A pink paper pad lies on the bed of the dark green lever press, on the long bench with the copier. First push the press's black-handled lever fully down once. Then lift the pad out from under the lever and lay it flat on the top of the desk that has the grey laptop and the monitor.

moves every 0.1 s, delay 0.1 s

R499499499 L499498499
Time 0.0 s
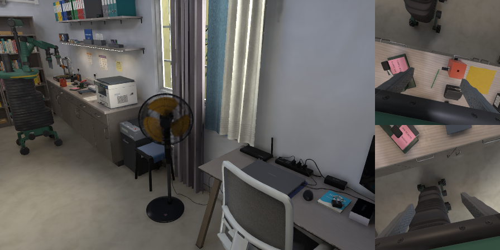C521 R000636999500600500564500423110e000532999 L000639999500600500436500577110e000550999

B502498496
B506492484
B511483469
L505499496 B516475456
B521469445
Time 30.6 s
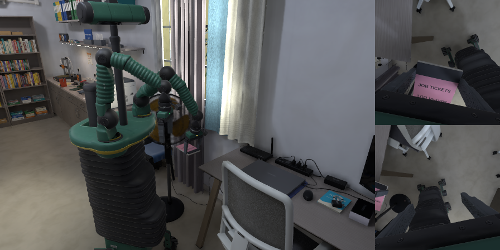C521 R471636551500600500473500404110e401533555 L506693622488598517421500439099e469562613

hold
L507504506500507500500
L517511512500514500500
L528519518500521500500
L535523522500526500500
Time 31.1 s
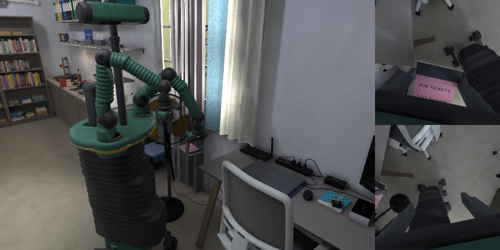C521 R471636551500600500473500404110e401533555 L511696625490598518413500450099e472564613

L539526524500529500500
L539526524500531499500
L540526525499531499500
L539526524499531499500
L538526523500531499500
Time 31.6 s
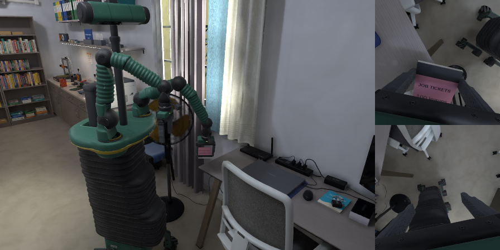C521 R471636552500600500473500404110e401533555 L532711637500598521400499502099e486578621

L535525521500530499500
L530523518500529499500
L525521515500527499500
L522523512500521499500
L519526511500516499500
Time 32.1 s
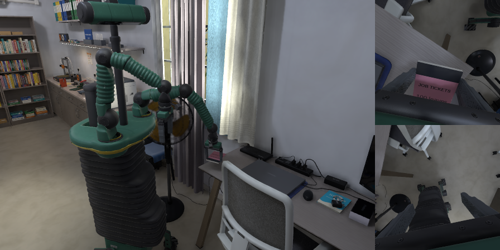C521 R471636552500600500473500404110e401532555 L548724647510598518414499552099e495592633

L516530509500515499500
L512531506500516499500
L508529503499514499500
L505523503499512499500
L502512502500507499500
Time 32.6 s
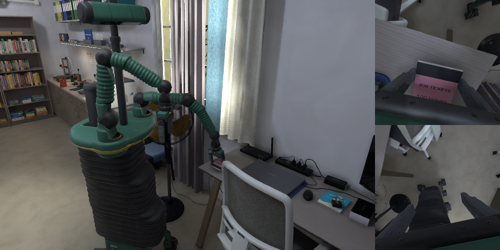C521 R471636552500600500473500404110e401532555 L555741651514598514431500573099e499609641

hold
L499498499
hold
hold
L499499500
L499501500
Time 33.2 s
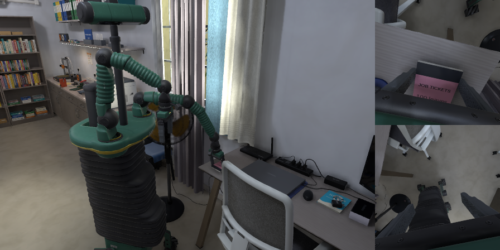C521 R471636552500600500473500404110e401532555 L556743651516598514434500575099e499613643

L499503499
L499504499
L499504499
L499503500
L499504500
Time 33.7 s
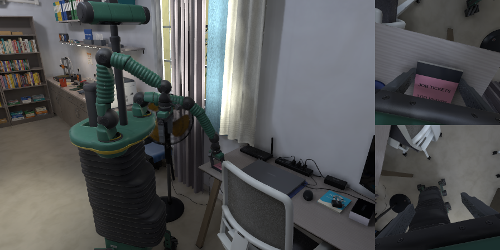C521 R471636552500600500473500404110e401533555 L556746651515598514434500575099e499615643

L498498500
hold
L500498500
hold
hold
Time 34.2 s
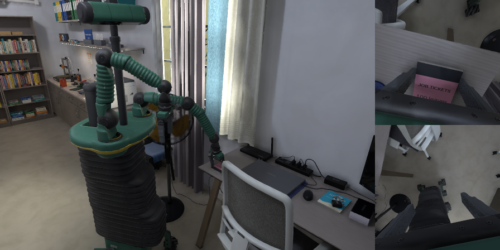C521 R471636552500600500473500404110e401533555 L556746651516598513434500575099e499615643

hold
L499498500500500500511
L499498500
hold
hold
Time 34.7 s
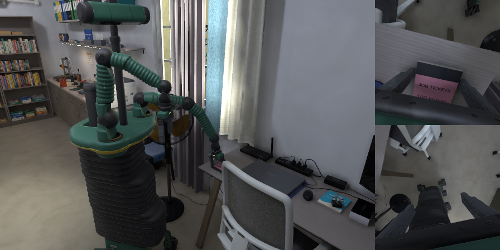C521 R471636552500600500473500404110e401533555 L556746651515598513434500575110e499615643

L499493500
L499482500
L497471498
L493464495
L488459491
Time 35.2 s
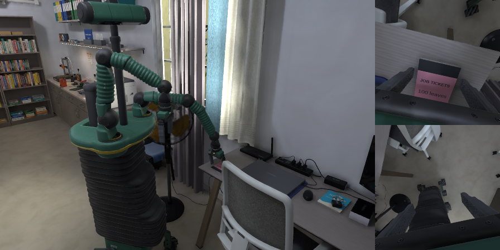C521 R471636552500600500473500404110e401532555 L556740651516598513434500575110e499609642

L483455485
L479453482
L478454481
L479459483
L484468487
